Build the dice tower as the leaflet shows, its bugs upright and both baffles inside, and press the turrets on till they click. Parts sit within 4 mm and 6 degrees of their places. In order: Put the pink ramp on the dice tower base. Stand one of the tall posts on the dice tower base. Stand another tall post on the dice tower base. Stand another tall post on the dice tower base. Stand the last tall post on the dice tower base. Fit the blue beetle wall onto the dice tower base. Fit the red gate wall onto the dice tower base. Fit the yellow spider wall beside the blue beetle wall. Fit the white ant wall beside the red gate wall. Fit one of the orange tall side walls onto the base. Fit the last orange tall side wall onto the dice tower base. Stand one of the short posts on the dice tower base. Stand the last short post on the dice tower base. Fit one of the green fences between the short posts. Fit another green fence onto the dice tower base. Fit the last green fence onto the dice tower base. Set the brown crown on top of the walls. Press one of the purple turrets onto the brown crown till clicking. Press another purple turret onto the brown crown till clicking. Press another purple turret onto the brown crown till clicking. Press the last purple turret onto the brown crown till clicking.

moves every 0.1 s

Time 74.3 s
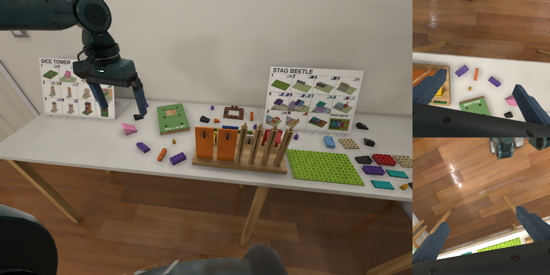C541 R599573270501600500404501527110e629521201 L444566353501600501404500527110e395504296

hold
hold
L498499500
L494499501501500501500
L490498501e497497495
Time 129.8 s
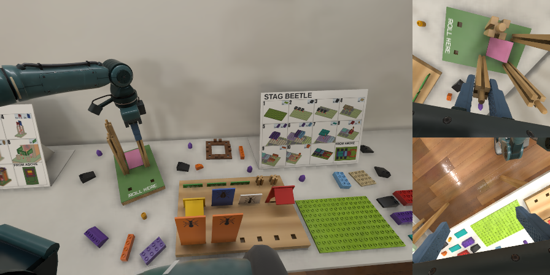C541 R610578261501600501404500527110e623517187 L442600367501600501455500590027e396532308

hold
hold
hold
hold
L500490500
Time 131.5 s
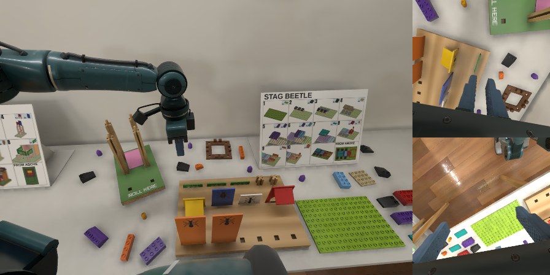C541 R610578261501600501404501527110e623517187 L484595341501600501487499599017e413526318

L555523466499507500500e546505518
L553525469
L547527472500501499500
L533525480
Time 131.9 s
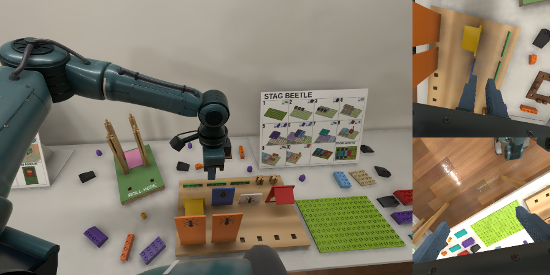C541 R610577261501600501404500527110e623517187 L506605328500600500494500600017e433529325

L518522488
L507513496
hold
hold
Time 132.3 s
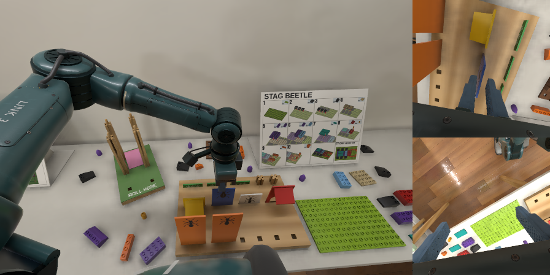C541 R610577261501600501404501527110e623516187 L511611325501600500494500600017e439533326

hold
hold
hold
L499500501
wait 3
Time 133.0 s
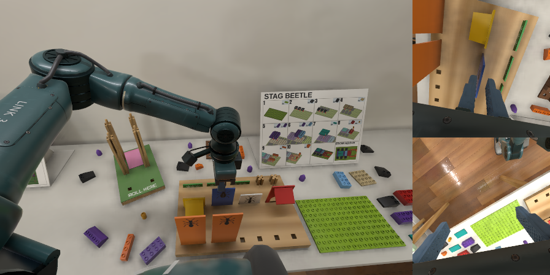C541 R610577261501600501404500527110e623516187 L510611325501600500494500600017e438533326

L500508500
L500516500
L500516499
L500511500
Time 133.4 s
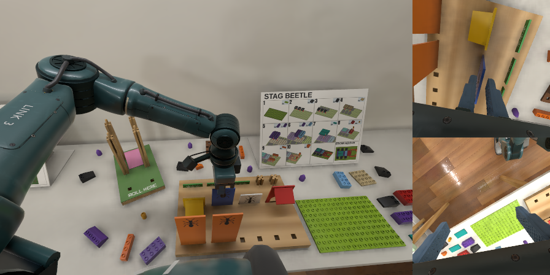C541 R610577261501600501404500527110e623516187 L510616325501600500494500600017e439536326

L500505500
Le502497500
hold
L500500500500500500484
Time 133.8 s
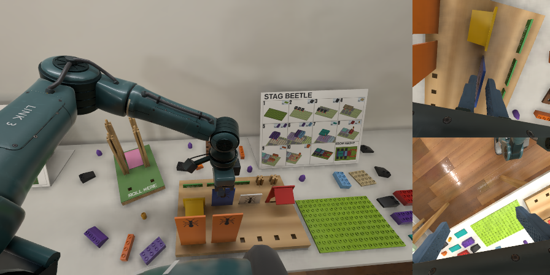C541 R610577261501600501404500527110e623516187 L510617325501600500494500600017e440536326

hold
hold
hold
hold
hold
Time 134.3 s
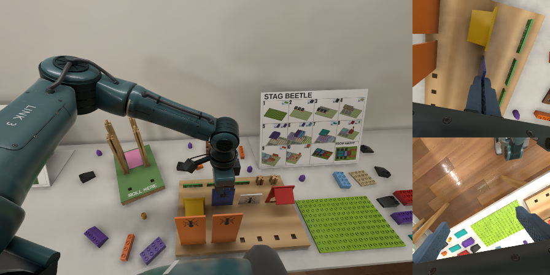C541 R610577261501600501404500527110e623517187 L510617325501600500494500600003e440536326

L500489500
L500476500
L499456501
L496442502500499500500
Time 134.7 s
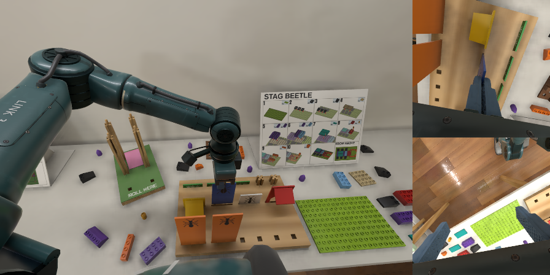C541 R610577261501600501404500527110e623517187 L510611325501600500494500600003e438531326

L490434507500496500500e482466492
L482435511499494501500e477468490
L471441517499492501500e470473487
L461448523500491500500
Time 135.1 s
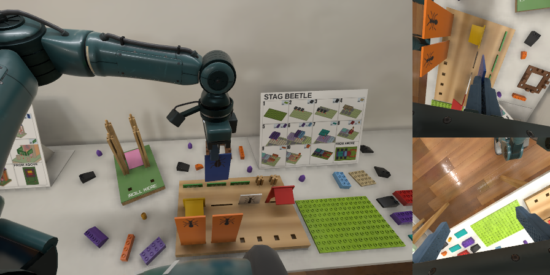C541 R610578261501600501404500527110e623517187 L503582329501600500486500599003e428519322

L452461529500490500500
L446473532500490501500
L442480535500489501500e461501482
L440483536500489500500e464502481
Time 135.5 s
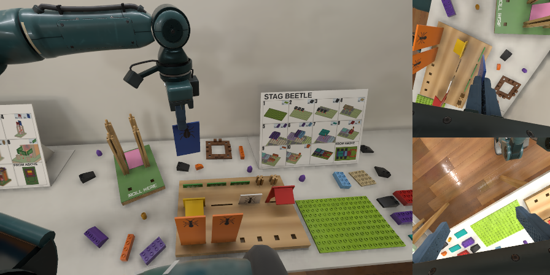C541 R610578261501600501404500527110e623517187 L481568342501600500472500596003e411517314

L441485536500490500500e470503483
L441485536500491501500e476504485
L440485537501492501500e481503487
L440485536501493501500e486503490
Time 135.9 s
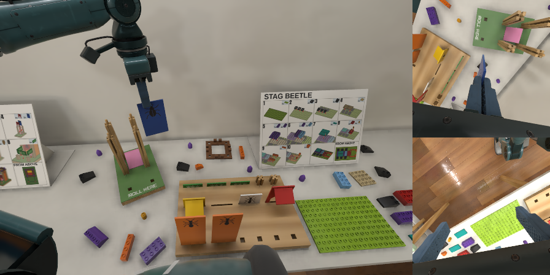C541 R610577261501600501404500527110e623516187 L457561357502600500460500591003e400518308

L440485536500495501500e491501493
L440487537e497499497
L442492537
L445498534501500501500
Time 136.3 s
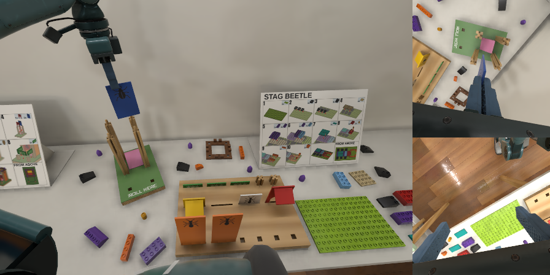C541 R610578261501600501404500527110e623516187 L435557370502600500456501590003e398519307

L461508524
L478515514
L492512507
hold
